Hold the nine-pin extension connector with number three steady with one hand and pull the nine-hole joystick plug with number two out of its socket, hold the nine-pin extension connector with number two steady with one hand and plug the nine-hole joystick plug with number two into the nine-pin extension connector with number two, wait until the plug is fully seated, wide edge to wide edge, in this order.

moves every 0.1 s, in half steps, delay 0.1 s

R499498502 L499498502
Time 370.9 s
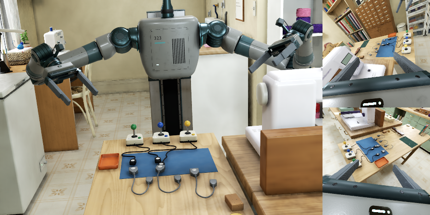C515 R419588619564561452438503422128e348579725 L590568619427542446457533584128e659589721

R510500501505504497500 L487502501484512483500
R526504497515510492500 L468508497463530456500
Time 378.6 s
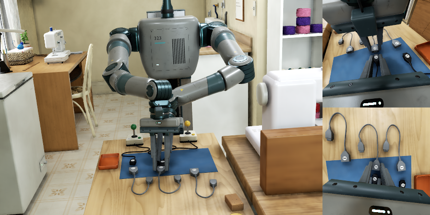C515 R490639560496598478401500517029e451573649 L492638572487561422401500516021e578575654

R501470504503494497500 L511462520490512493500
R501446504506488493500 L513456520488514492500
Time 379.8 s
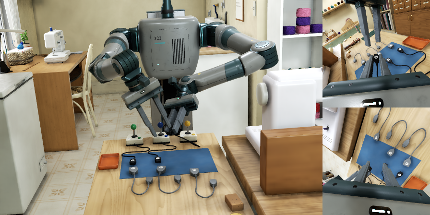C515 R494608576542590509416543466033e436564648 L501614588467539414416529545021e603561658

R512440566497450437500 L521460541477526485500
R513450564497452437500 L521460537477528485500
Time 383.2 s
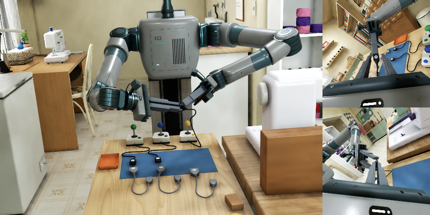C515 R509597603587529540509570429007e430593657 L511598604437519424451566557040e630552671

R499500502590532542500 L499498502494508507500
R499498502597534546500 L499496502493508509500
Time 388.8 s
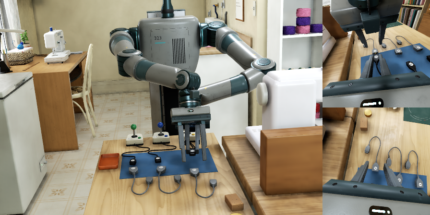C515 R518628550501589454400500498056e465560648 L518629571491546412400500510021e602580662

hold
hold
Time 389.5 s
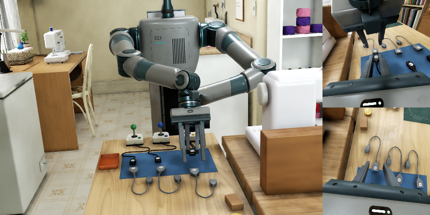C515 R518629550501589455400500497048e464560648 L518629571491546412400500510021e602580662

R499530512506498500500
R500530508
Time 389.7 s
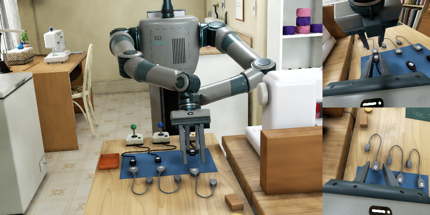C515 R518632551502590456400500497048e465561649 L518629571491546412400500510021e602580662

R499530504502500501500
R498526499
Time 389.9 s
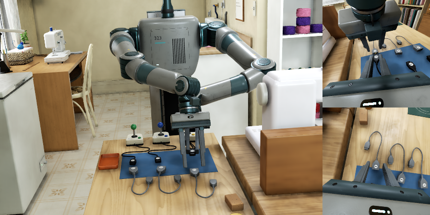C515 R518635551502591458400500496048e467563649 L518629571491546412400500510021e602580662

R499520498
R498512499
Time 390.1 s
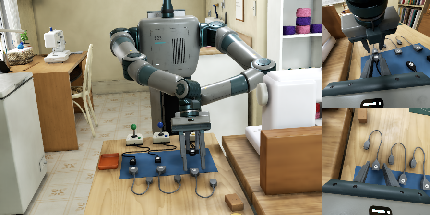C515 R518637551501591458400500497048e469564650 L518629571491546412400500510021e602580662

hold
hold
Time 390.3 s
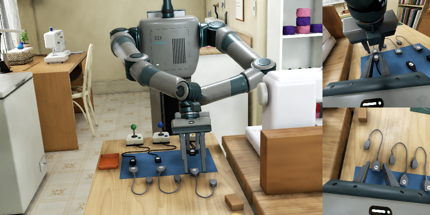C515 R518639550501591458400500497048e471565650 L518629571491546412400500510021e602580662

hold
R498496506500500500460
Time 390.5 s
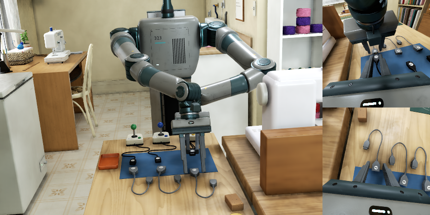C515 R518639550501591458400500497048e472565650 L518629571491546412400500510021e602580662

R498496506500500500460
R498496506500500500467
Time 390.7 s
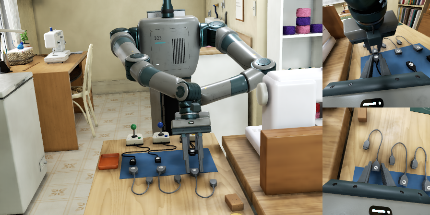C515 R518639550501591458400500497029e472565651 L518629571491546412400500510021e602580662

hold
R497494510500502500500 L500500500
R496488513500506500500 L499506496
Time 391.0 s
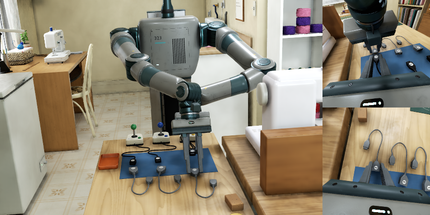C515 R518639550501591458400500497029e472565651 L518629571491546412400500510021e602580662

R495484519500508500500 L500512492
R494484521502510501500 L499516489
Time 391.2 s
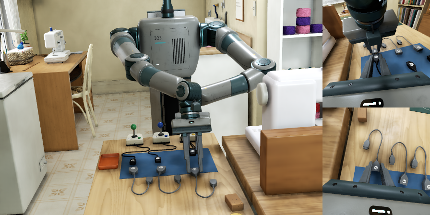C515 R518638551501591458400500498029e471565650 L519629571491546412400500510021e601581662

R493486525504512499500 L499516489
R495488526504514499500 L499514489
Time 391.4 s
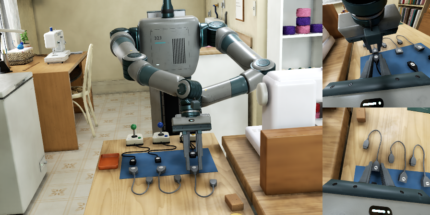C515 R518637552499591458400500501029e469564650 L519631570491546412400500510021e601581662

R493490523502512499500 L499512487
R495492517502508501500 L499508489
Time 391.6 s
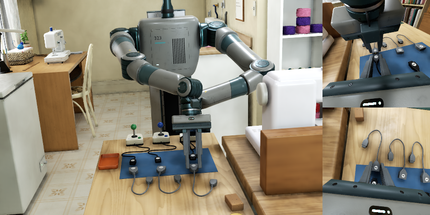C515 R518636554498591459400500505029e468564649 L518633569491546412400500510021e600582662

R495494511502506501500 L498504491
hold
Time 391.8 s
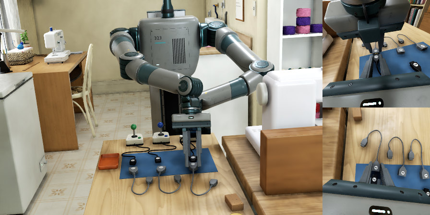C515 R517636555497591460400500508029e466563649 L519634567491546412400500510021e600583662

hold
hold
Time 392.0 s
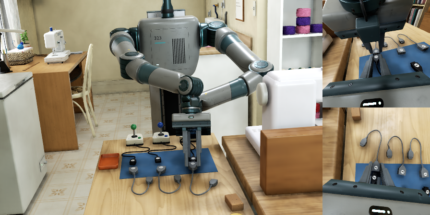C515 R517635556496592460400500509029e467563649 L519634567491546412400500510021e599583662

L497498503
hold
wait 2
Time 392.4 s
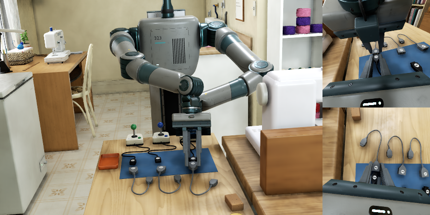C515 R517635556496592461400500510029e467563649 L518634567491546412400500510021e599583662

L498498501
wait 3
L498496501500498500500
L498496499501496502500
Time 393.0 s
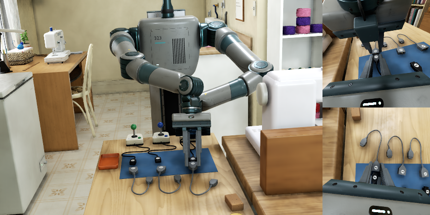C515 R517635556496592461400500510029e467563649 L518634567491546412400500510021e599583661

L499498496
L500498492
